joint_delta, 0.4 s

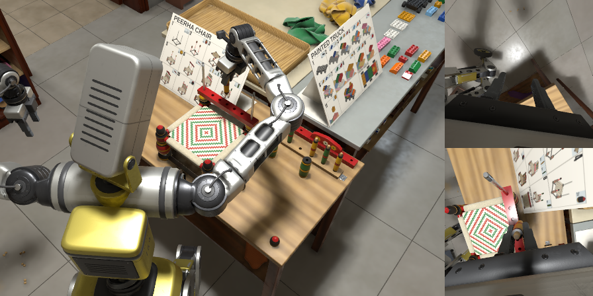R joints 108 42 -96 73 106 -86 -21, 558 -235 993, 16 20 -97, 80 -60 0, 18. L joints 130 83 -117 115 -80 99 -54, 349 379 942, 0 0 -100, 100 6 0, 54. Torso joints 318. Base. Camera -456 -288 1899, 62 4 -78, 7 -100 0

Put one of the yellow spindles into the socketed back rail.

R491426515464494504539482 B500500500
